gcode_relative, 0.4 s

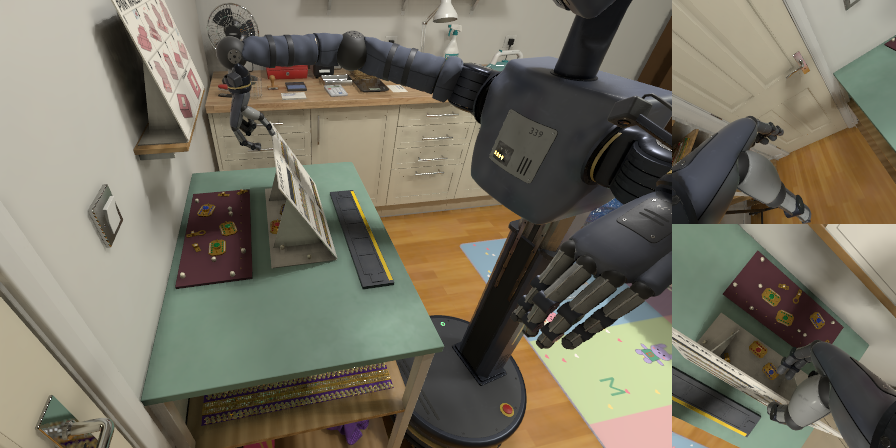R 570 -435 300, -66 12 -74, 73 -13 -67, 40, tips 15 19 125, 24 74 125, 6 74 125, -10 40 66, -22 39 59. L 400 345 427, 0 0 -100, -100 0 0, 96, tips 15 12 123, 21 -106 124, 4 -106 125, -13 -107 122, -28 -104 102. Base. Camera 729 474 718, -31 -72 -62, -93 37 3

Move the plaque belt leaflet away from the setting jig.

T1 G91 G1 X-5.4 Y0.4 Z-7.4 A0.0 B0.0 C0.0 S35.3
T1 M100 (thumb) -0.1 3.9 0.0
T1 M100 (index) 0.0 -3.6 -0.5
T1 M100 (middle) 0.0 -4.2 -0.1
